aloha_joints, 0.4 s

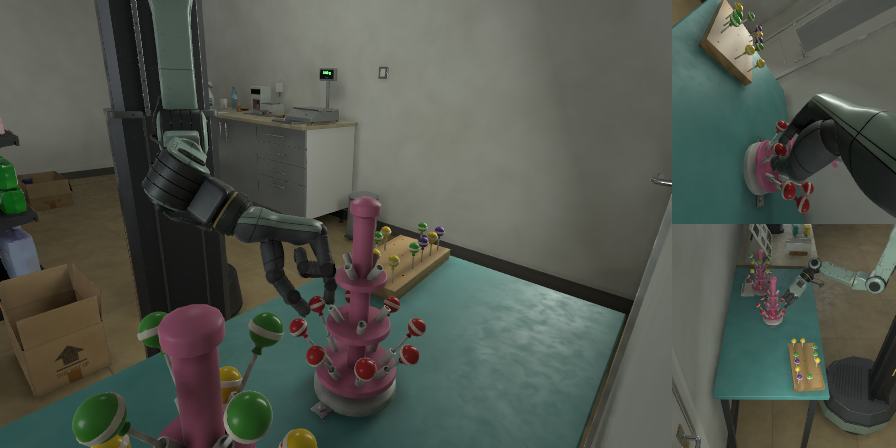R joints 16 0 93 55 -75 -108, 565 52 109, 49 14 -86, 16 96 25, 12, tips 20 33 148, 21 74 150, 8 54 76, -14 52 67. Torso joints 794. Base. Camera 993 -219 418, -77 54 -35, 57 82 3
[0.273, 0.008, 1.622, 0.964, -1.315, -1.889, 0.10, 0.020, 0.033, 0.148, 0.021, 0.074, 0.150, 0.008, 0.054, 0.076, -0.014, 0.052, 0.067, 0.794, 0.000, 0.000, 0.000]

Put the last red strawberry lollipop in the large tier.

[0.270, 0.010, 1.621, 0.955, -1.318, -1.886, 0.13, 0.020, 0.030, 0.148, 0.021, 0.077, 0.150, 0.008, 0.054, 0.076, -0.014, 0.052, 0.067, 0.794, 0.000, 0.000, 0.000]
